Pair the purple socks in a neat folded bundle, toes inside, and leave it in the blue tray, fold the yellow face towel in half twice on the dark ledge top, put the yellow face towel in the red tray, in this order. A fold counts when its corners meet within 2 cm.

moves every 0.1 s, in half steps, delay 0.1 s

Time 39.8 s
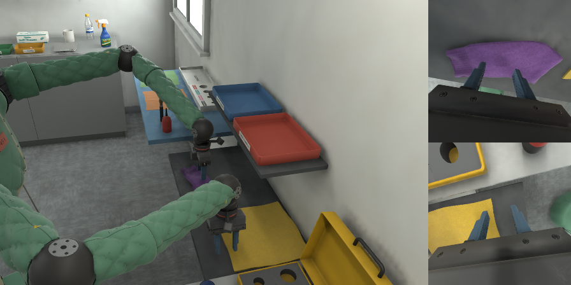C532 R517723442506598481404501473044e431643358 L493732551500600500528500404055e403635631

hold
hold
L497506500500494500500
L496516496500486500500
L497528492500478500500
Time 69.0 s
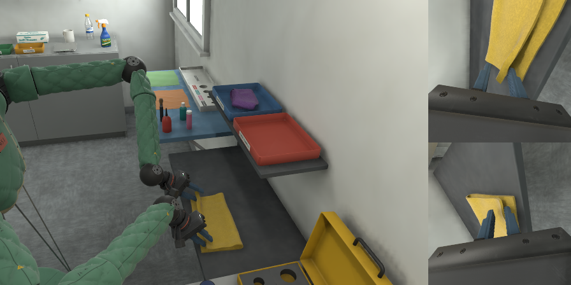C532 R502740465562578512424563485021e420662346 L493736521583554516447584490034e412643617

L504482504507500465500e511524483
Re507500507 L503490503507500467500
L500492500504500476500
L500490500503500483500
L499496501503500491500
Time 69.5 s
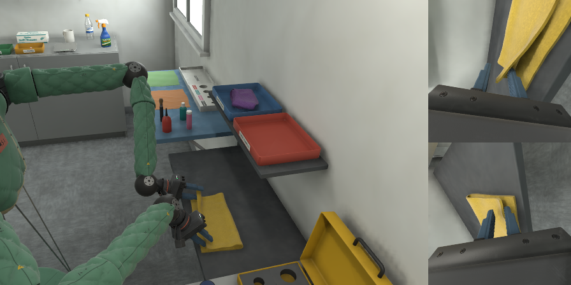C532 R502739465562578512424563485021e420662346 L494733521593531518470595494034e414648614

L499496501501500496500
hold
hold
hold
R482480499 L489502500499500507497
R466466495 L479508499497500517500
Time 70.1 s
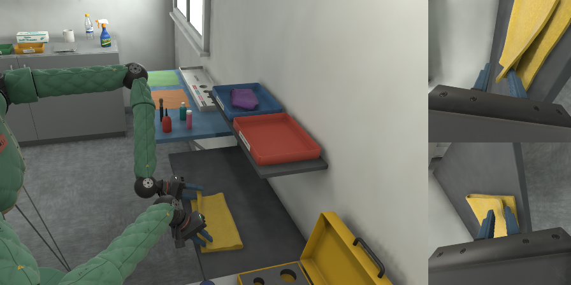C532 R502740465562578512424563485021e420662346 L494733521595526519474596495034e414649613

R462460493 L470510496495500526495
R466466495 L465512496493500530494
R480478497500502500500 L463510495492500534500e496490510
Re504500504 L463504495493500535497e494482509
R499498501500500500500e506502506 L469494495493500535500e494478509
